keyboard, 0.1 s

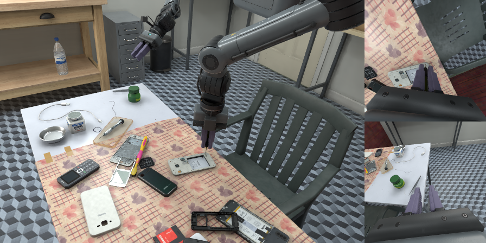R -177 459 1180, -58 58 -58, -71 0 71, 22. L 104 529 671, 0 100 0, 99 0 -12, 10. Base. Camera 579, 3 56 83, 100 -5 0

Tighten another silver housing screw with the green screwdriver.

L> q11 x10
